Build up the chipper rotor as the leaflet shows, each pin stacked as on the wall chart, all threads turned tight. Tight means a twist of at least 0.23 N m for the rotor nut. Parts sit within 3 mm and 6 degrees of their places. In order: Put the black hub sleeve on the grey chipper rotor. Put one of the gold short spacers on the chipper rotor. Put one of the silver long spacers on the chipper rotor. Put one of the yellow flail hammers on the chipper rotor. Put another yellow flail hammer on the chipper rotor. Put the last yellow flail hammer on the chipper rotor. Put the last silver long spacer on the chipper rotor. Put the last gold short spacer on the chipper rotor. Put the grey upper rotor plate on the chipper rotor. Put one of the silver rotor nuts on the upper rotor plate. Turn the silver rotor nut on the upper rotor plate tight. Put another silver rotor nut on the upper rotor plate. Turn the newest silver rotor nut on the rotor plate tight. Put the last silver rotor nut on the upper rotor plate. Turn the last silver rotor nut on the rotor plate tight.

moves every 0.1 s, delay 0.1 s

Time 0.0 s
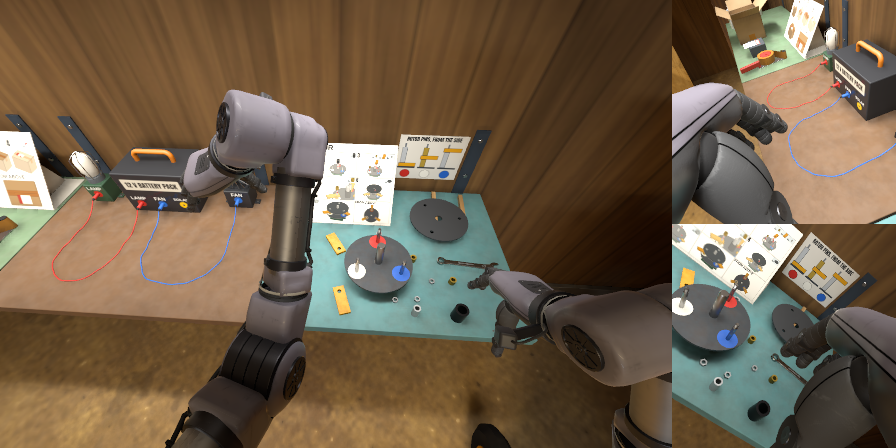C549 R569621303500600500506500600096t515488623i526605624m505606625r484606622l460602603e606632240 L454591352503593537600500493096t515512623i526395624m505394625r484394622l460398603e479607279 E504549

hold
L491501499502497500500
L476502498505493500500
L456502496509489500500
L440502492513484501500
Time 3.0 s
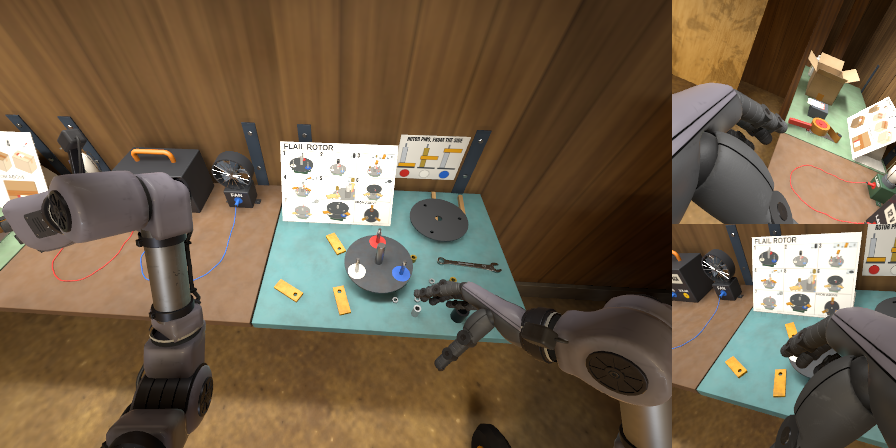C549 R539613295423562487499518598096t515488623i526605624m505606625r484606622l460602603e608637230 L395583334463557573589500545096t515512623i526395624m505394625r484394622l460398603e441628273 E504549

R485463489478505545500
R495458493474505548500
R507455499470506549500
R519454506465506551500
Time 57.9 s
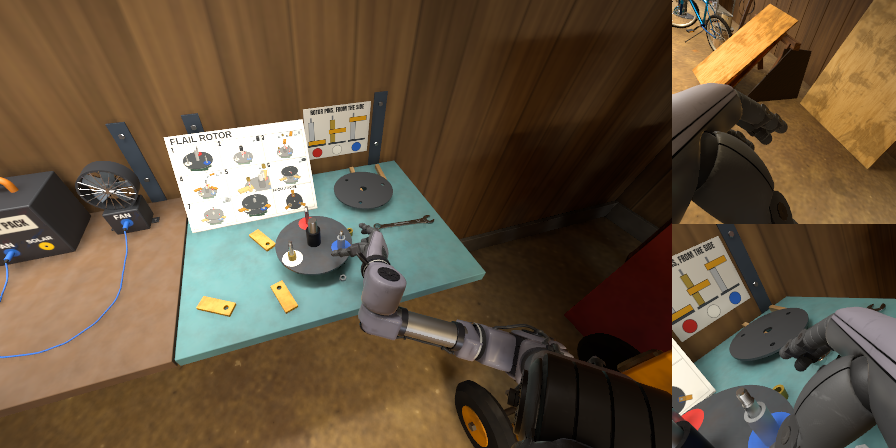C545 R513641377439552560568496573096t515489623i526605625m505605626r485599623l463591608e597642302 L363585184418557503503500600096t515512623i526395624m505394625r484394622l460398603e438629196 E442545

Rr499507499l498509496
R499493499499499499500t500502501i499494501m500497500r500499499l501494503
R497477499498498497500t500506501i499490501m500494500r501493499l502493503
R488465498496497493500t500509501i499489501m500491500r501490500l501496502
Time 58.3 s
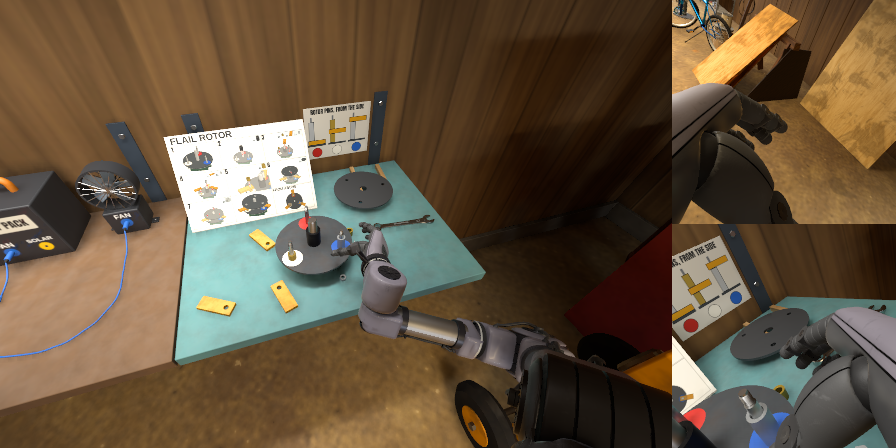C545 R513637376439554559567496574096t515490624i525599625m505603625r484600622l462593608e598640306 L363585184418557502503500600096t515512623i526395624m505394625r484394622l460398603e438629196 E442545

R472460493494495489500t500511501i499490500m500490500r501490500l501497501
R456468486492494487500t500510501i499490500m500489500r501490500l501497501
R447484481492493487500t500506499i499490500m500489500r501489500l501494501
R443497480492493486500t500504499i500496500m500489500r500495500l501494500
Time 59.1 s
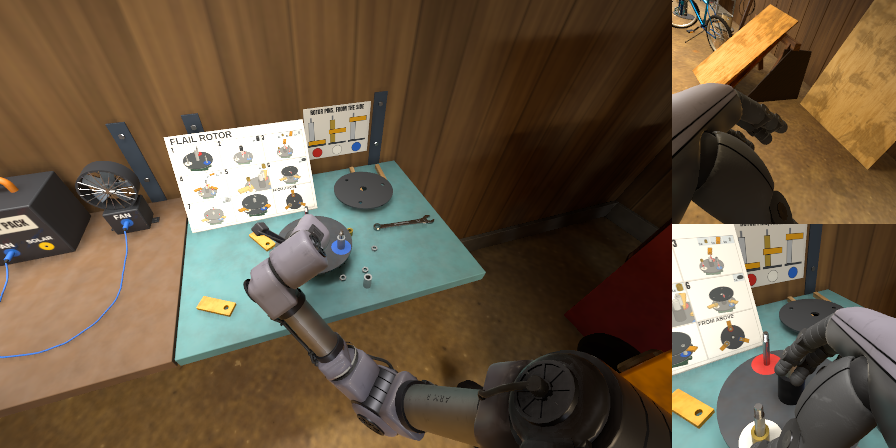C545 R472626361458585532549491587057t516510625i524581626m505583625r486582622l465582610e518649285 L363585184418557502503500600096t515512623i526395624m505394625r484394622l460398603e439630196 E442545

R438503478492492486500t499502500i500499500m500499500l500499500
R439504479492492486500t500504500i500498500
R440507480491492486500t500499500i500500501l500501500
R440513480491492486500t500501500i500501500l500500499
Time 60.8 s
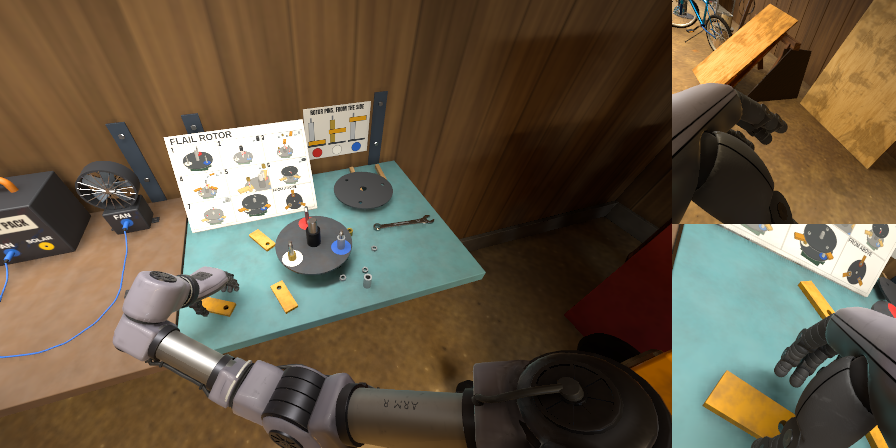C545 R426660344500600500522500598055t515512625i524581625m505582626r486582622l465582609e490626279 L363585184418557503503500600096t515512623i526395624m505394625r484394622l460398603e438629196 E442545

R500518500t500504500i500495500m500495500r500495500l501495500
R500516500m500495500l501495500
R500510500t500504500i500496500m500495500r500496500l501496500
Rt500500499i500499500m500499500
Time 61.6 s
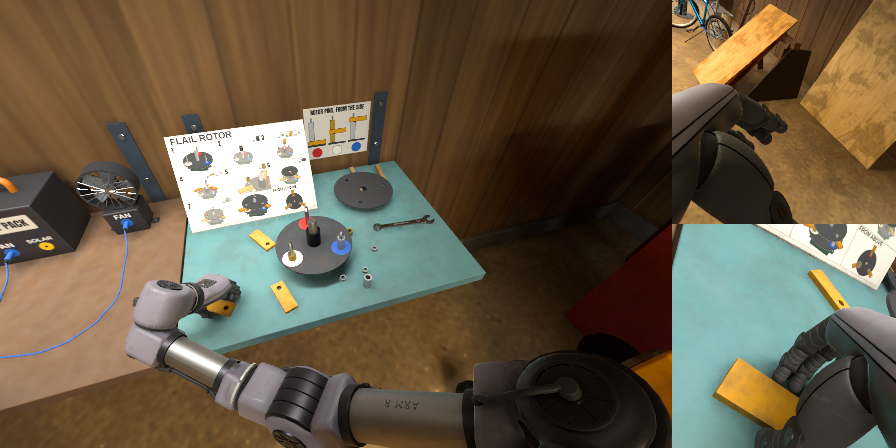C545 R426667344500600500522500598033t515524623i523571625m505573625r487573622l467573609e491627279 L363585184418557502503500600096t515512623i526395624m505394625r484394622l460398603e438629196 E442545

Rt502526492i499483496m500490498r500495499
Rr500495499l501496500
Rr500495498
Rt503527491m500492498r500495499
Rr500496499
hold
R500499500
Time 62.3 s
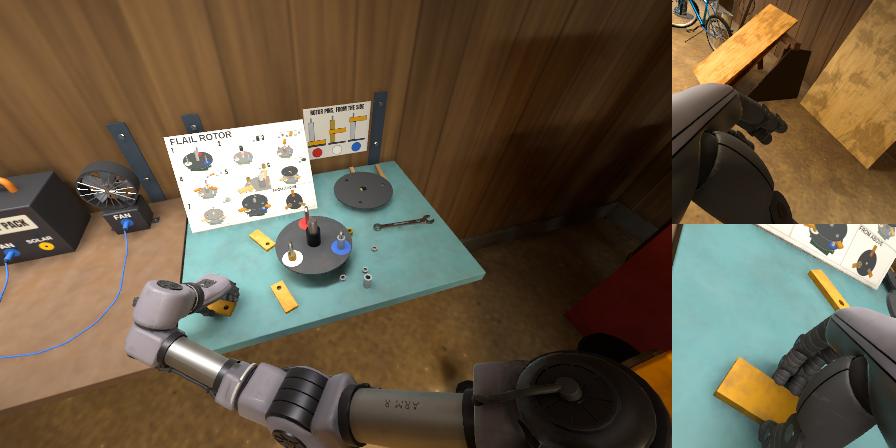C545 R426667345500600500522500598031t515525624i523570625m505571625r487571622l468566609e491627279 L363585184418557503503500600096t515512623i526395624m505394625r484394622l460398603e438629196 E442545

R500493500
R500487500
R499488500
R499494500
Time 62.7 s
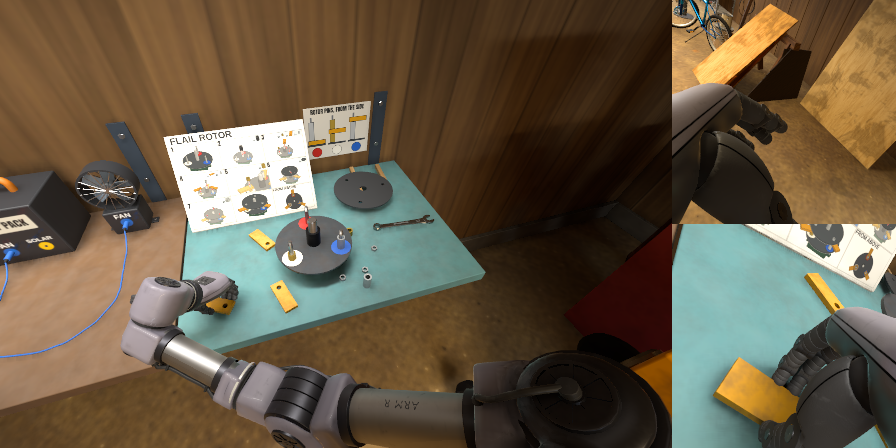C545 R426663344500600500522500598031t515525624i523570625m505571625r487571622l468566609e491627279 L363585184418557502503500600096t515512623i526395624m505394625r484394622l460398603e438629196 E442545

R500498500
hold
B501501500
B507507503
B517518508
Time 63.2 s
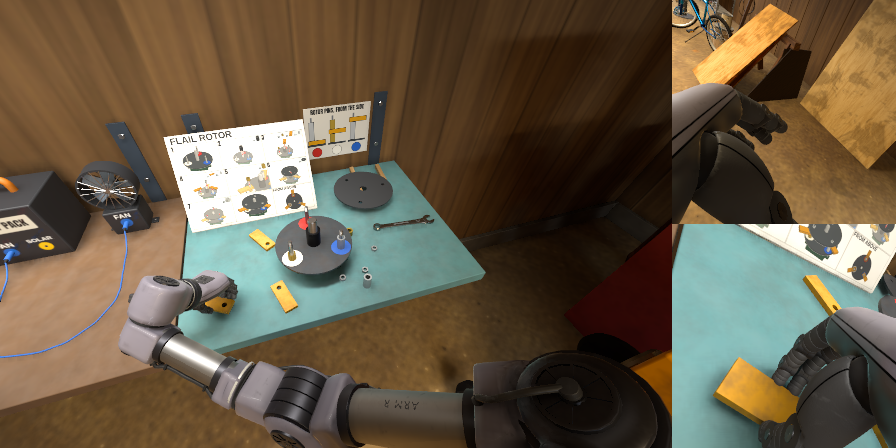C545 R426663344500600500522500598031t515525624i523570625m505571625r487571622l468566609e489627279 L363585184418557502503500600096t515512623i526395624m505394625r484394622l460398603e437629196 E442545

R496499499500500500500 B526529512
B530533514
B527530513
B519521509
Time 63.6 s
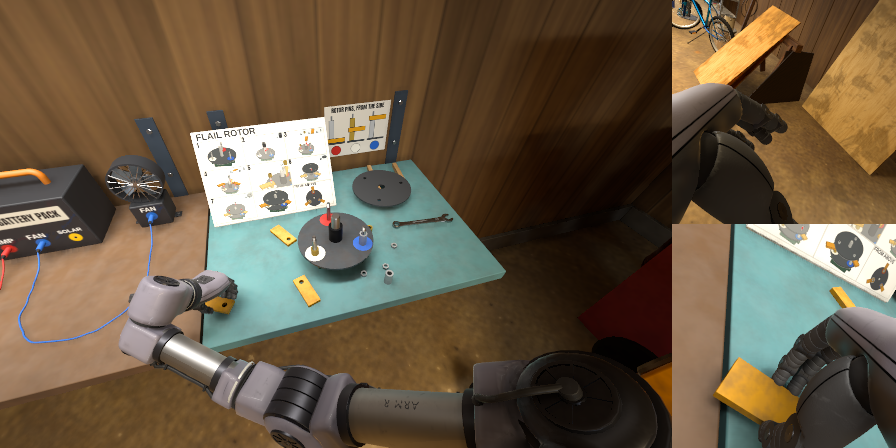C545 R426663344500600500522500598031t515525624i523570625m505571625r487571622l468566609e489627279 L363584184418557502503500600096t515512623i526395624m505394625r484394622l460398603e437630195 E442545

B509510505
B509509505
B518517508
R496498499 B529527512
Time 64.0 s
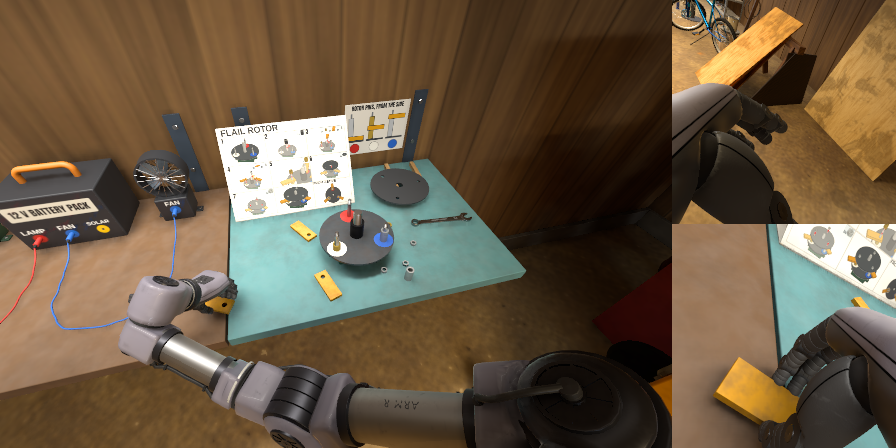C545 R427663345501600500522500597031t515525624i523570625m505571625r487571622l468566609e488627279 L363586184418558503503500600096t515512623i526395624m505394625r484394622l460398603e436629195 E442545

B533531515
B528528514
B519519509
B509509504
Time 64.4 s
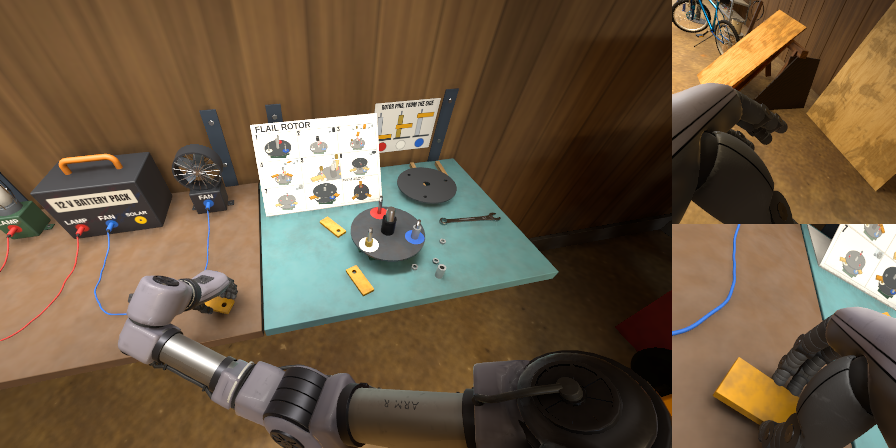C545 R426663344500600500522500598031t515525624i523570625m505571625r487571622l468566609e490627279 L362584184418557503503500600096t515512623i526395624m505394625r484394622l460398603e438630196 E442545

B510509505
B520518509
B530528514
B532531516
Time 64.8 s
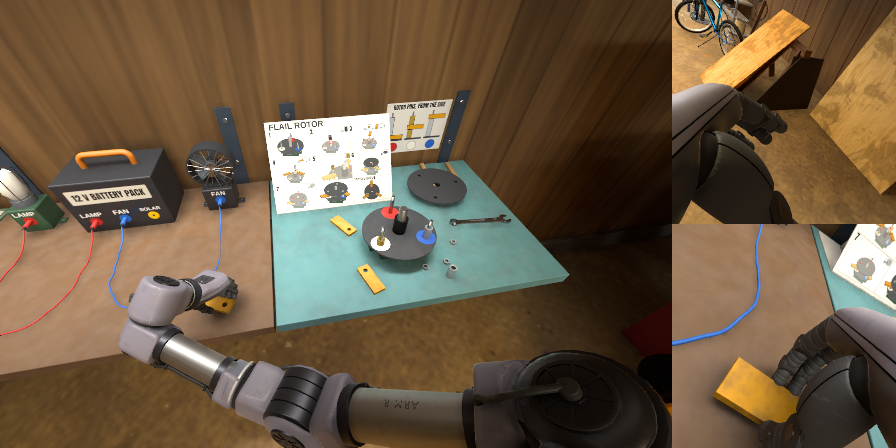C545 R427663345501600500522500598031t515525624i523570625m505571625r487571622l468566609e487627278 L363585184418558503503500600096t515512623i526395624m505394625r484394622l460398603e435629195 E442545

B527526513
B516515508
B506504502
hold
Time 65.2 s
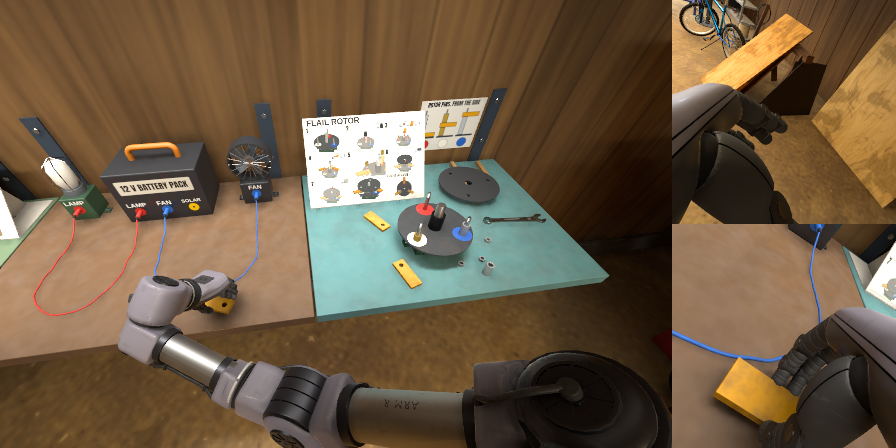C545 R426663344500600500522500598031t515525624i523570625m505571625r487571622l468566609e491627279 L363584184418557503503500600096t515512623i526395624m505394625r484394622l460398603e439630197 E442545

hold
hold
hold
hold
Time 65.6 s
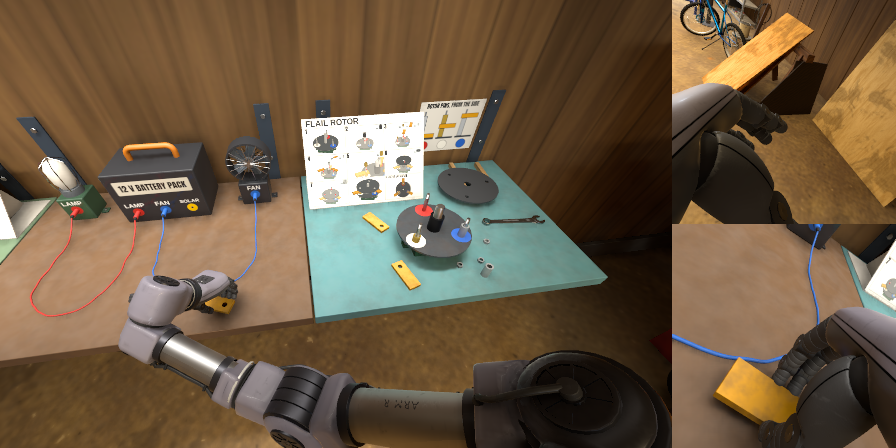C545 R426663344500600500522500598031t515525624i523570625m505571625r487571622l468566609e491627279 L363585184418557502503500600096t515512623i526395624m505394625r484394622l460398603e438629196 E442545

hold
R509496512500501500500
R519492525500502500500
R529488539500503499500
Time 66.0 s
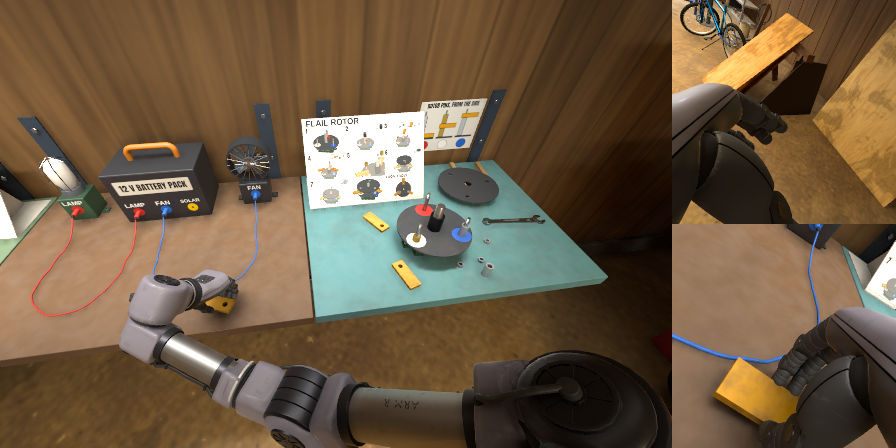C545 R429662348500600500523500597031t515525624i523570625m505571625r487571622l468566609e492628282 L363585184418557502503500600096t515512623i526395624m505394625r484394622l460398603e438629196 E442545

R534486546500503499500
R537485548500503499500
R539485548500503499500
R540486545500503499500
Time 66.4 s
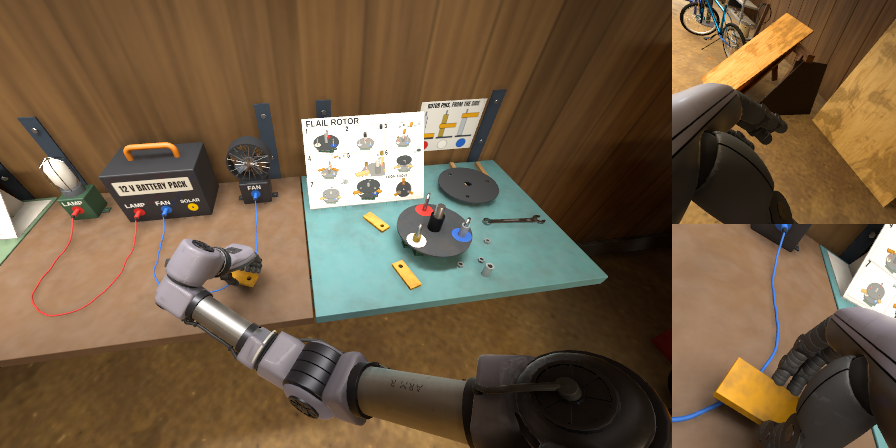C545 R444657366501600499527500596031t515525624i523570625m505571625r487571622l468566609e499629295 L363585184418557503503500600096t515512623i526395624m505394625r484394622l460398603e438629196 E442545

R543486544500504499500t504527490m500492497r500497499
R546486541500504499500
R548486538500503499500
R551487535500503500500
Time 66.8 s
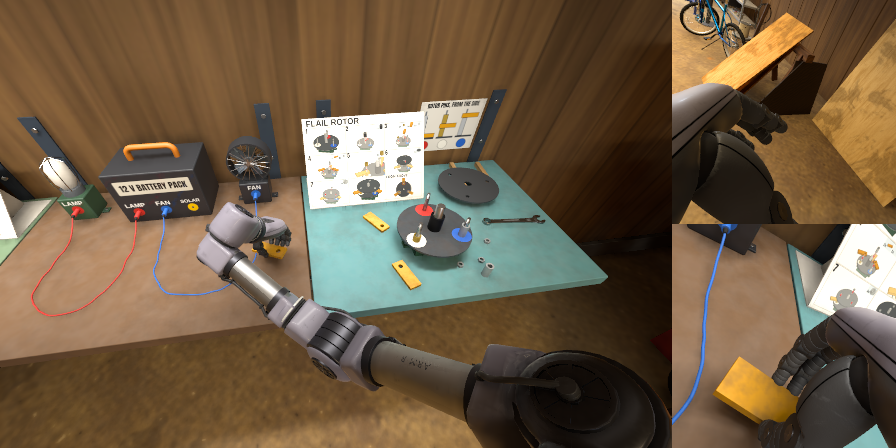C545 R462651385502600499532500595030t516525624i523570625m505571625r487570621l468566609e510630309 L363585184418557503503500600096t515512623i526395624m505394625r484394622l460398603e438629196 E442545

R551488531500503500500
R553488529500502499500
R554488529500502499500
R554488529500503499500
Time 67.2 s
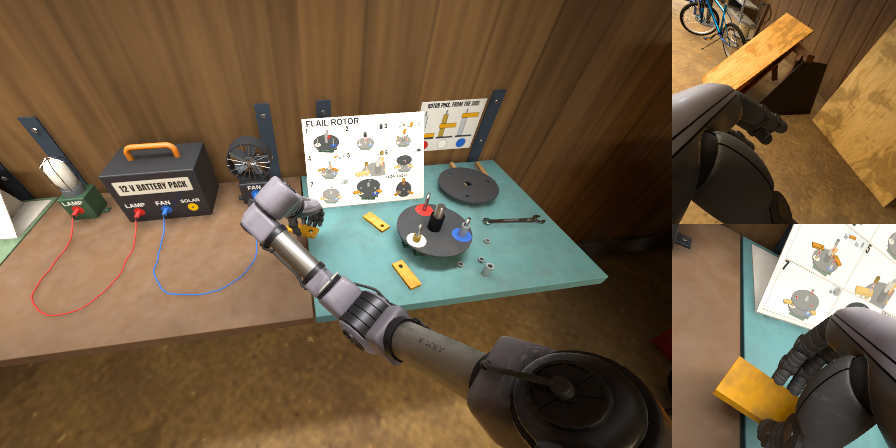C545 R485646398503600498535500594030t516525623i523571625m505571625r487570621l468566609e526632321 L363585184418557503503500600096t515512623i526395624m505394625r484394622l460398603e438629196 E442545

R553487528500503499500
R553487528500503499500
R555487529500503500500
R554488529500502500500
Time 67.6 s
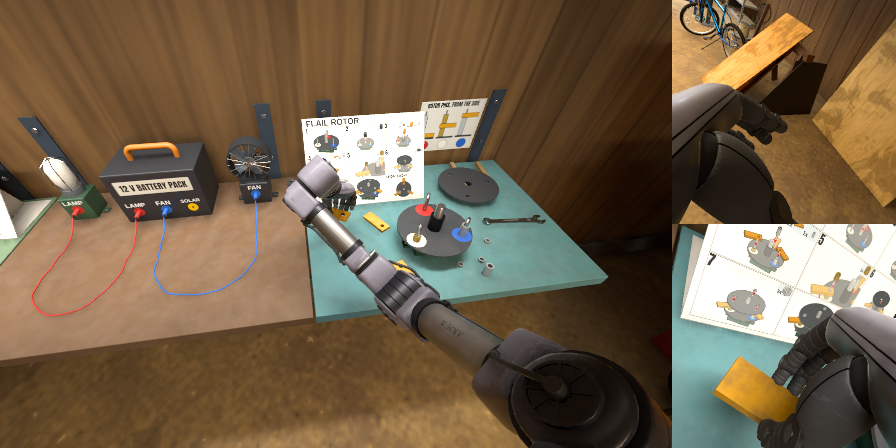C545 R508641410504600498540500592030t516525623i523571625m505571625r487570621l468566609e544628331 L363585184418557503503500600096t515512623i526395624m505394625r484394622l460398603e438629196 E442545

R555487530500502499500
R553488529500503499500t502527491r500498500
R554487529500503500500
R554488528500503500500
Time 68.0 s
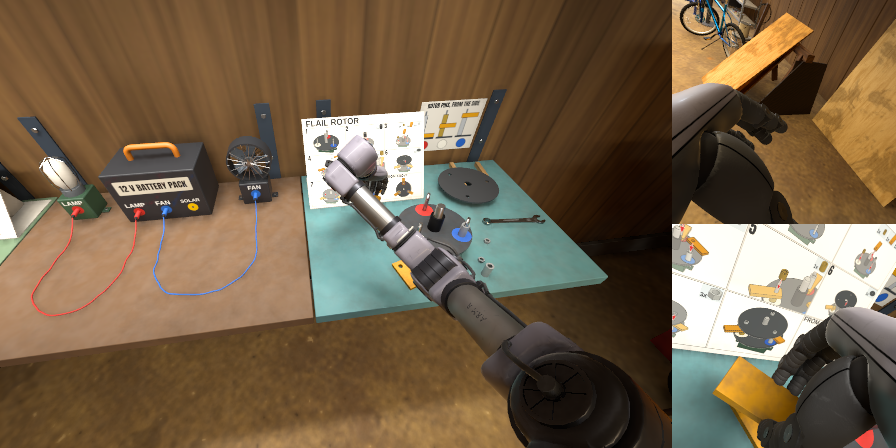C545 R532637423504600497543501590030t516525624i523571625m505571625r487571622l468566609e563618338 L363585184418557503503500600096t515512623i526395624m505394625r484394622l460398603e438629196 E442545

R554487528500503499500
R554488527501504499500
R553488525501508500500
R549491515502520500500
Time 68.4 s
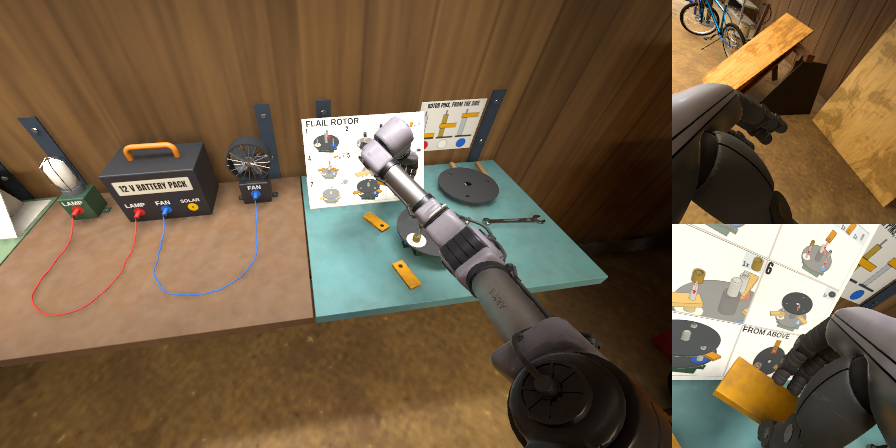C545 R555632434505600497548501588030t516525624i523570625m505571625r487571622l468566609e572608342 L363585184418557503503500600096t515512623i526395624m505394625r484394622l460398603e438629196 E442545

R542493502502533501500
R529497490503540501500
R517500483503542500500
R510503478503542500500
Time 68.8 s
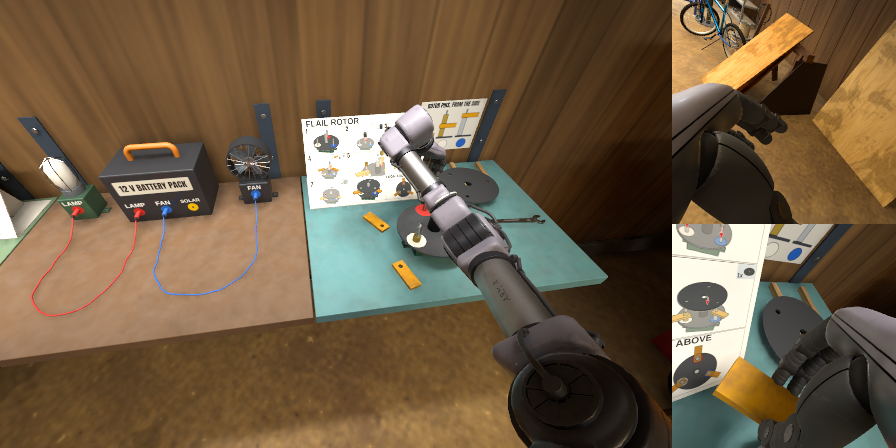C545 R571630434501600498583500556030t516525624i523570625m505571625r487571622l468566609e567605344 L363585184418557502503500600096t515512623i526395624m505394625r484394622l460398603e438630196 E442545

R505503478502538501500
R502501486501524500500
R500500495
R499500498500502499500
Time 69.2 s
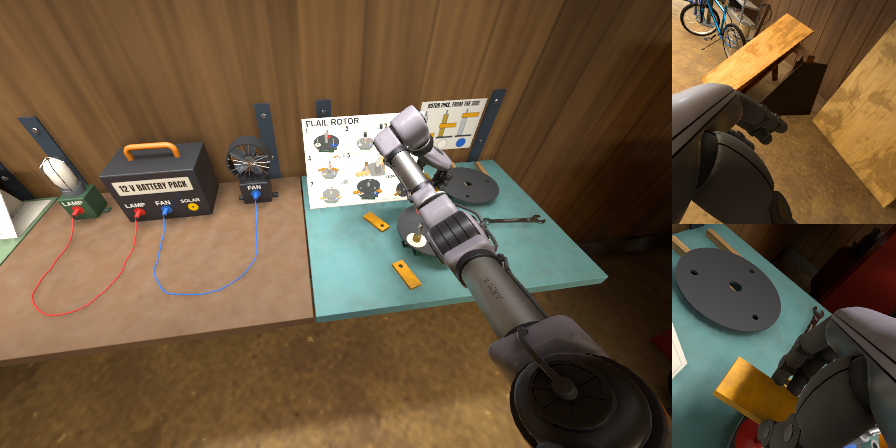C545 R573630428500600501599500515030t516525624i523570625m505571625r487571622l468566609e562605345 L363585184418557502503500600096t515512623i526395624m505394625r484394622l460398603e438629196 E442545

Rt501527491
R499499500
hold
hold
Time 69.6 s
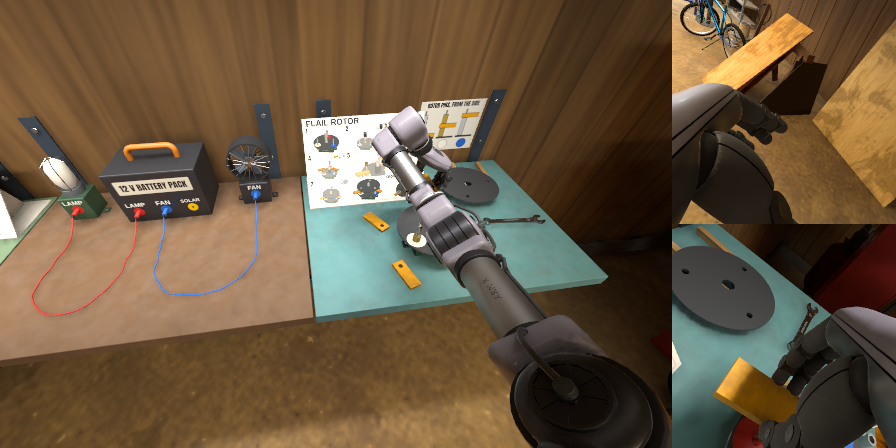C545 R573631427500600501599500514030t515525624i523570625m505571625r487571622l468566609e562605345 L363585184418557502503500600096t515512623i526395624m505394625r484394622l460398603e438629196 E442545

hold
R500502500499500502500
R501504501499500503500
R501504501
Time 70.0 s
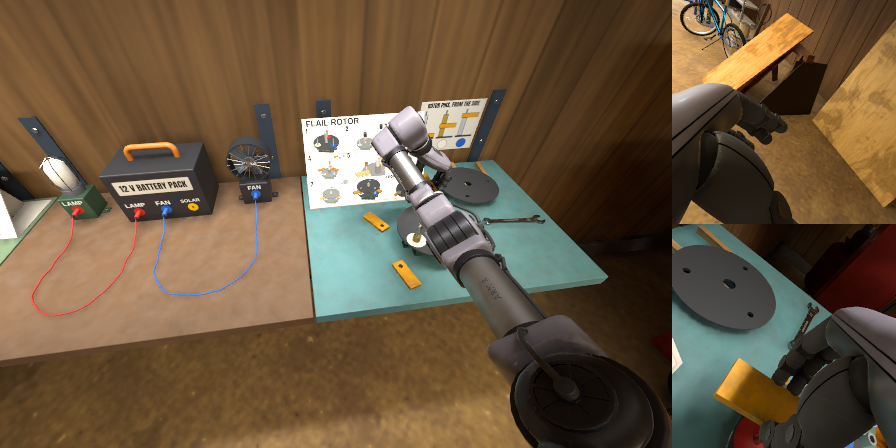C545 R573632427498600500599502515030t514525624i523570625m505571625r487571622l468566609e562604345 L363585184418557502503500600096t515512623i526395624m505394625r484394622l460398603e438629196 E442545

R500505500500501501500
R500505500
R500504501t504527490r500496499
R500504501
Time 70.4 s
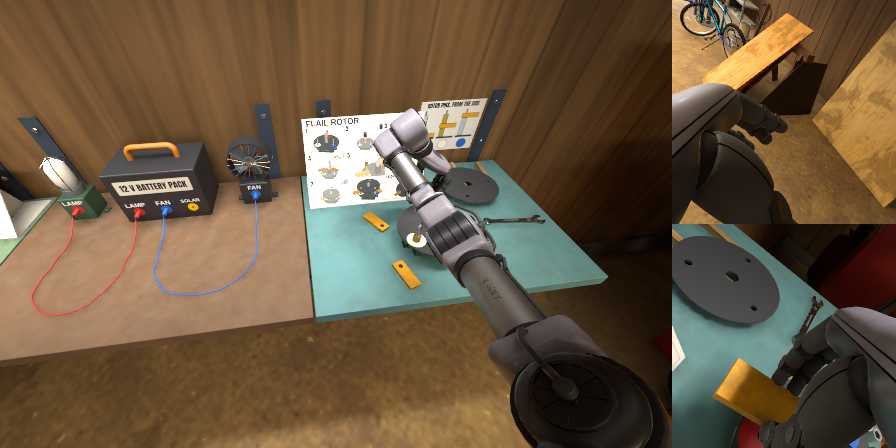C545 R573634428497600500599503514030t514525624i523570625m505571625r487571622l468566609e562605345 L363585184418557502503500600096t515512623i526395624m505394625r484394622l460398603e438629196 E442545

R500504500
R500504500
R500504500
R500504501
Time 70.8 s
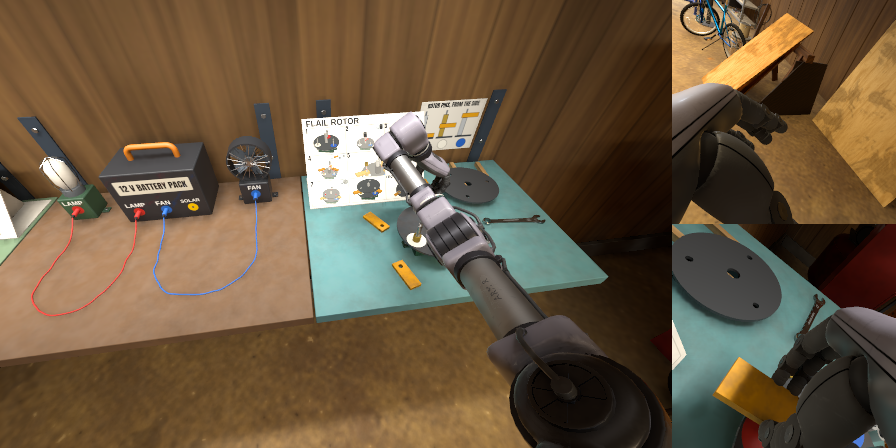C545 R573636428497600500599503514030t515525624i523570625m505571625r487571622l468566609e562606344 L363585184418557502503500600096t515512623i526395624m505394625r484394622l460398603e438629196 E442545

R500504501
R500504500
Rt503527491r500498500
hold
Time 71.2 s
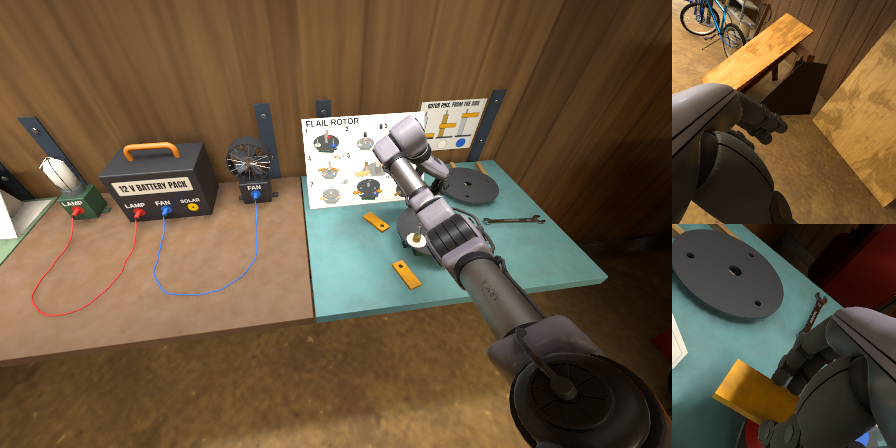C545 R573638427497600500599503514030t515525624i523570625m505571625r487571622l468566609e562607344 L363585184418557502503500600096t515512623i526395624m505394625r484394622l460398603e438629196 E442545

hold
R499500500t501516494i499488497m500491499r500496499l500498500
Rt500505499m500493499l501495500
R499504499t500499502i500496500m500494500l501495500
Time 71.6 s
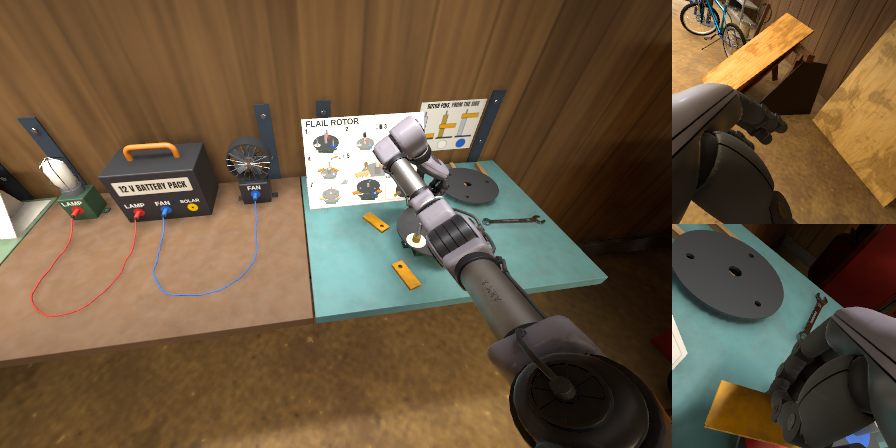C545 R573638428497600501599503514000t517549617i521557623m505564624r487568621l468565609e562606344 L363585184418557503503500600096t515512623i526395624m505394625r484394622l460398603e438629196 E442545

R498511499t498482507i501507502m500500501r500496501l500501500
R497513499i501506502r500496501
Rm500500502r500495500l500502500
R498501498t499486505
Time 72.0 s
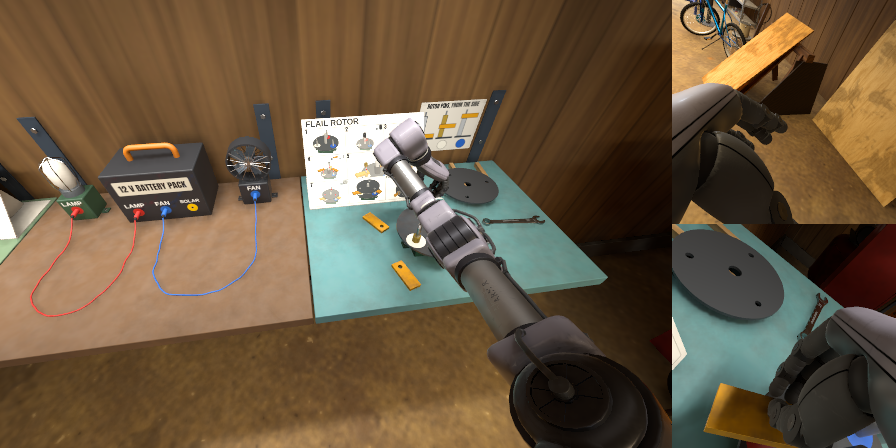C545 R574639428498600501599502514006t515542620i522562625m505564625r488566622l468565609e562607344 L363585184418557503503500600096t515512623i526395624m505394625r484394622l460398603e438630196 E442545

R498501498t500484505m500499500r500496500
R498503498500500500500t499484504m500500499r500496500
Rt499489502r500496499
hold
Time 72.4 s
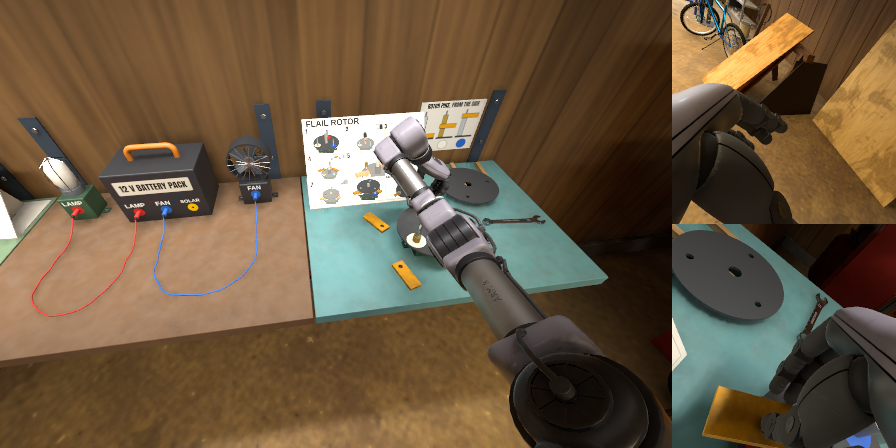C545 R574638428498600501599502514020t515528625i522563625m505563625r488564623l468564609e563607344 L363585184418557503503500600096t515512623i526395624m505394625r484394622l460398603e438630196 E442545

hold
Rt500497500
R498504499t500499500
R498502498
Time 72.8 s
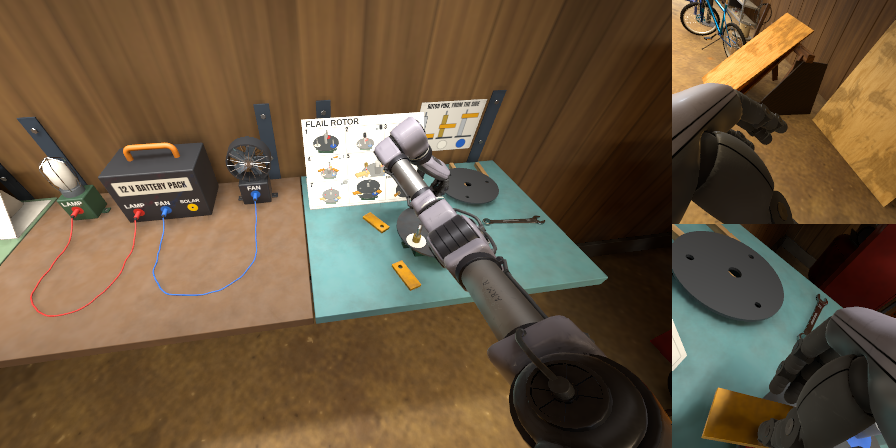C545 R574638428498600501599502514023t515525625i522563625m505564625r488564622l468564609e563607344 L363585184418557503503500600096t515512623i526395624m505394625r484394622l460398603e438629196 E442545

R498500498t500499499i500502500m500502500r500498498l500502500
R497500498500497500500t500495499i501506500m500505500r500501498l499505500
R496500498500493499500t500491499i501509500m500508500r499506498l498508500
R497500498500491499500i501510500m500510500r499508499l498510500
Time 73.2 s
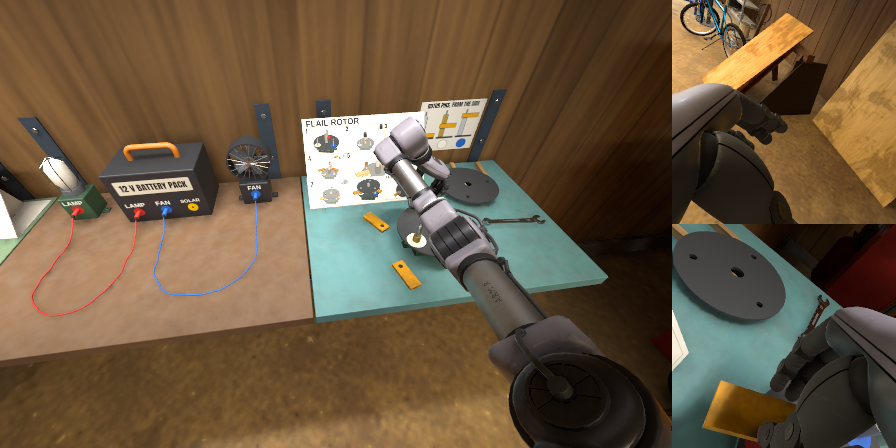C545 R573638427498600501598502519033t515521625i522569625m505569625r487567621l467569609e566608343 L363585184418557503503500600096t515512623i526395624m505394625r484394622l460398603e438629196 E442545

R498500499500491499500t500493500i501511500m500511500r499513500l498511500
R498499499500491499500t500495500i501508500m500508500r499510501l498508500
R497500499500491500500t500497500
R497500498500491500500m500502500
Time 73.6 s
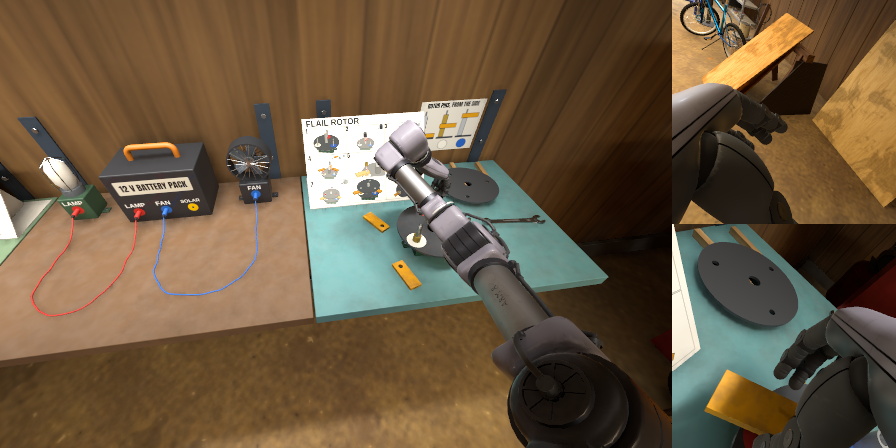C545 R572638427499600501595501532051t515514624i523579625m505580625r486580621l465580610e573610342 L363585184418557503503500600096t515512623i526395624m505394625r484394622l460398603e438629196 E442545

R498500499500491499500
R498500499
hold
hold
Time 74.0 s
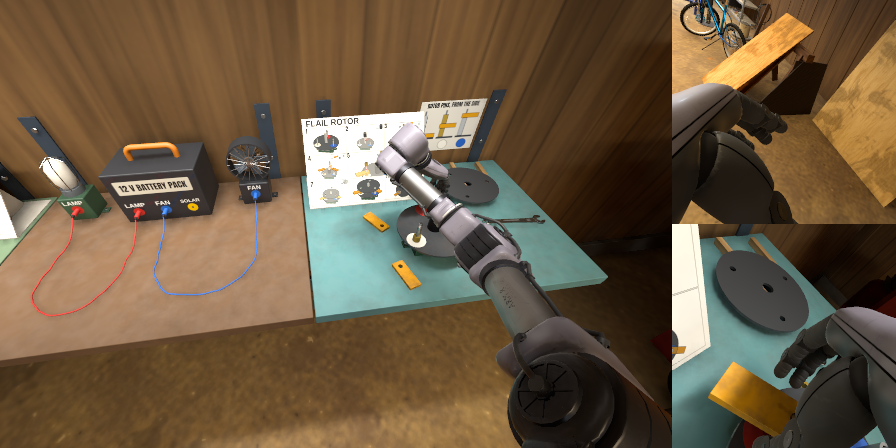C545 R571638426500600501592500540052t515513624i523580625m505580625r486580621l465581610e577610341 L363585184418557503503500600096t515512623i526395624m505394625r484394622l460398603e438629196 E442545

hold
R502507501499501501500t500502500i500499500m500498500r500499500l500499500
R503514502499503501500t500506500i500495500m500495500r500495500l501496500
R502511502t500509500i499492500m500492500r501492500l502493500
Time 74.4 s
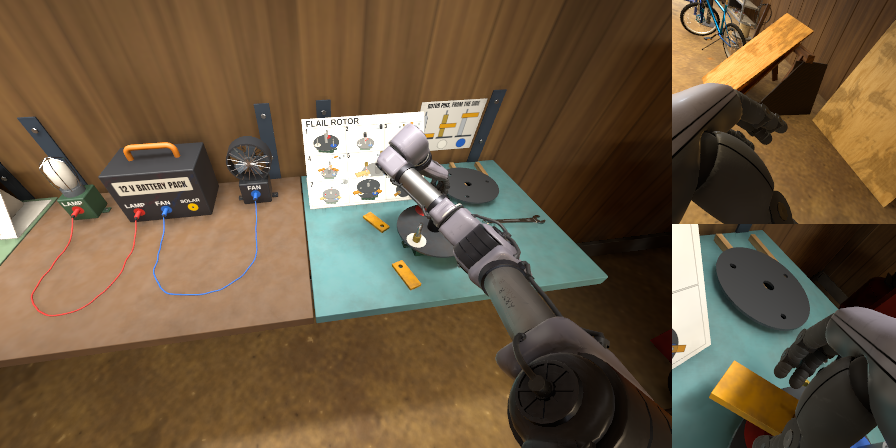C545 R572641427499600499593501538048t515515624i523578625m505578625r486579621l465579610e575610341 L363585184418557502503500600096t515512623i526395624m505394625r484394622l460398603e438629196 E442545

Rt500511500i499490500m500490500r501490500l502491500
Rt500511500i499489500m500489500r501489500l502490500
Rt500501500i500501500m500501500r500496500l501495500
Rt502512497i500496499m500500499
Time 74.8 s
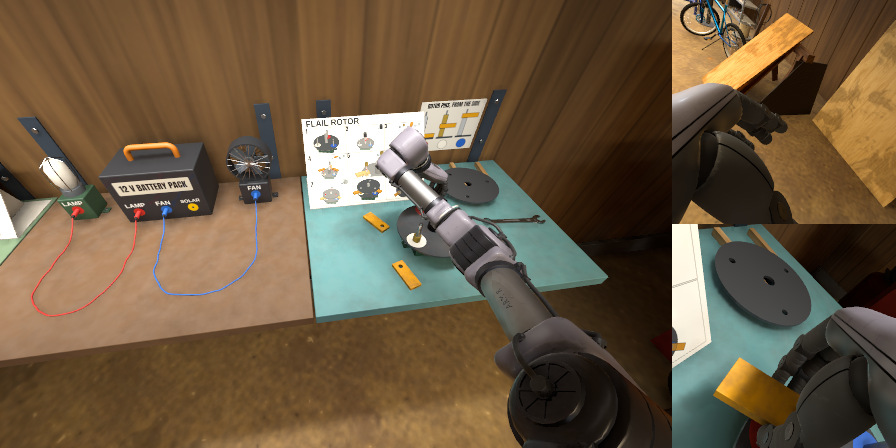C545 R572641427499600500593501537033t514522625i523570626m505570626r487568622l468568610e575611341 L363585184418557503503500600096t515512623i526395624m505394625r484394622l460398603e438629196 E442545

R499501499t503524492i499491497m500497498r500498499
Rt503529490i499486496m500494498r500496499
Rt502526491i499485496m500493498
Rt502528490i498481495m500490497l501497500
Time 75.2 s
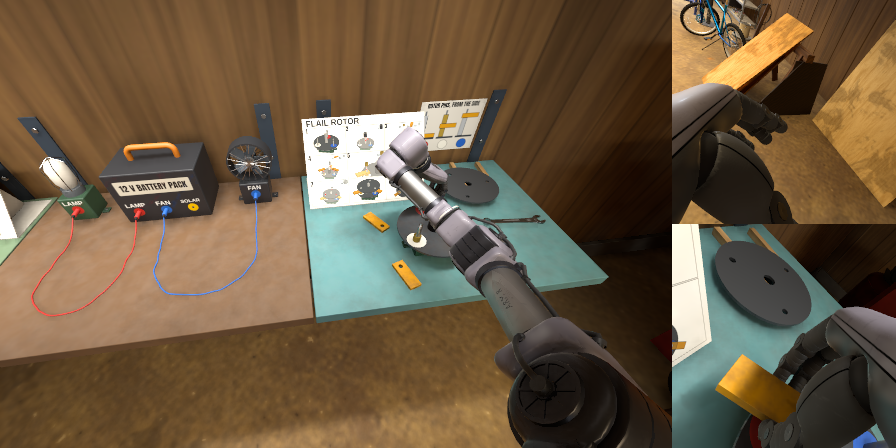C545 R572642427499600500593501537030t515526624i523571625m505570625r487570622l468567610e575611341 L363585184418557502503500600096t515512623i526395624m505394625r484394622l460398603e438629196 E442545

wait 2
R501500500500501500500
R501499500502504500500
R502499500505507500500
R502499499506509501500
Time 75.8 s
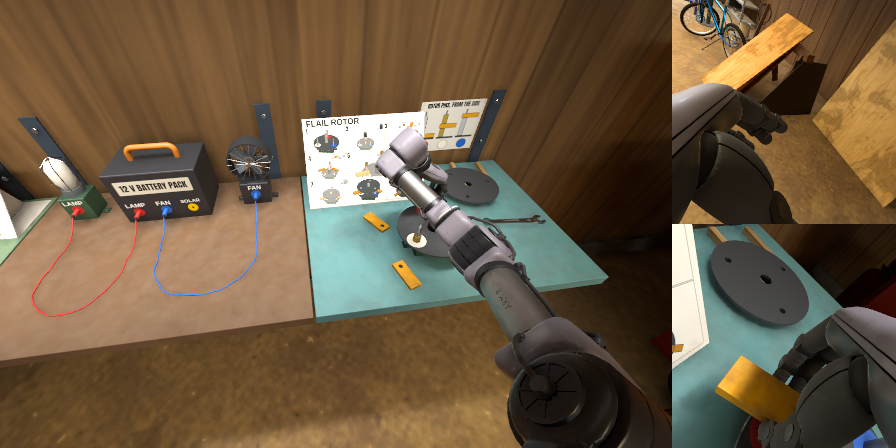C545 R572642427499600503595500532030t515525624i523571625m505570625r487569622l468566610e575611341 L363585184418557502503500600096t515512623i526395624m505394625r484394622l460398603e438629196 E442545

R502498499506509501500
R501499500505507501500
R501501500504505500500
R501503500
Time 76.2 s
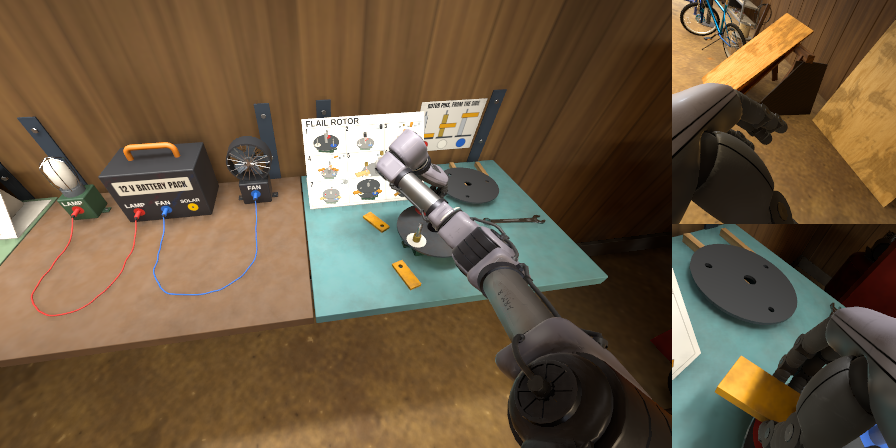C545 R573642427499599511598499522030t515525624i523571625m505570625r487569622l468566610e576611340 L363585184418557502503500600096t515512623i526395624m505394625r484394622l460398603e438629196 E442545

R500504500
R500504500
R500504500
R500505500
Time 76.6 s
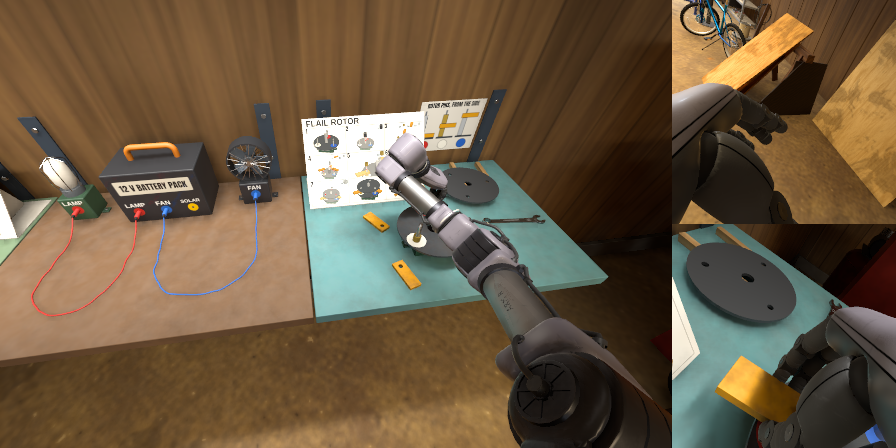C545 R573644427499599511598499521030t515525624i523571625m505570625r487569622l468566610e576612340 L363585184418557502503500600096t515512623i526395624m505394625r484394622l460398603e438629196 E442545

R500505500
R500505500
R500504500
R500504500
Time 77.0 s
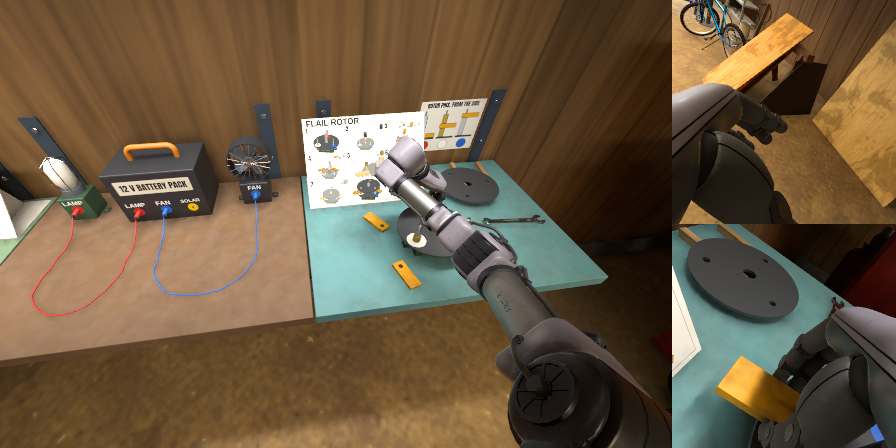C545 R573646427499599511598499521030t515525624i523571625m505570625r487569622l468566610e576613339 L363585184418557502503500600096t515512623i526395624m505394625r484394622l460398603e438629196 E442545

R500505500
R500505500
R500505500
R500504500
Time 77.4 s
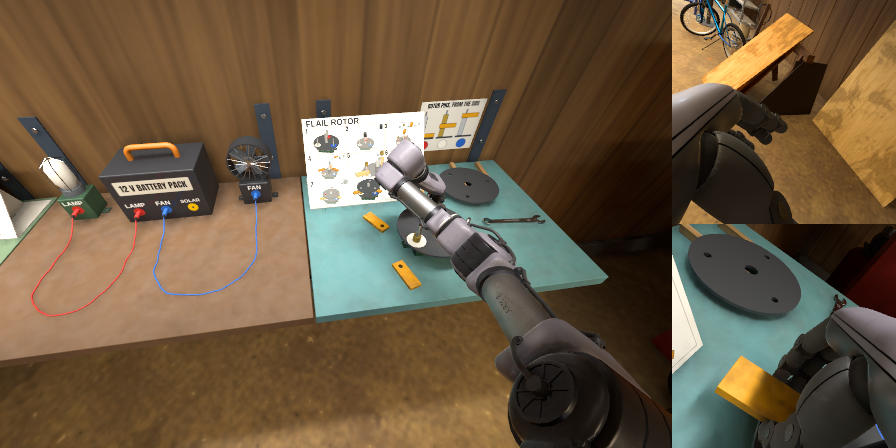C545 R573649427499599511598499521030t515525624i523571625m505570625r487569622l468566610e576614339 L363585184418557502503500600096t515512623i526395624m505394625r484394622l460398603e438629196 E442545

R500504500
R500505500
R500505500
hold
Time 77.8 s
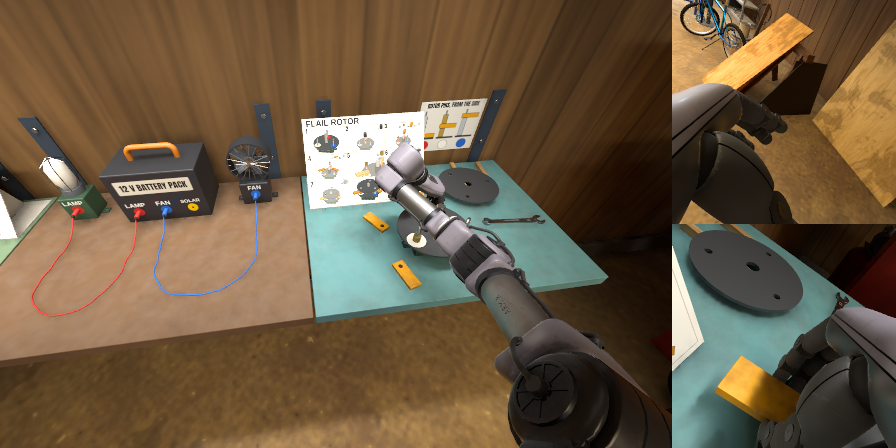C545 R573650427499599511598498521030t515525624i523570625m505570625r487569622l468566610e575615339 L363585184418557503503500600096t515512623i526395624m505394625r484394622l460398603e438630196 E442545

hold
R500500500
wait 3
Rt501525492i499485496m500493499
Rt500511498i500494499m500497500r500498500
Rt501500500i500501500m500501500r500501500
Rt501500500l500501500
Rt500500499i500501500m500501500r500501500l500502500
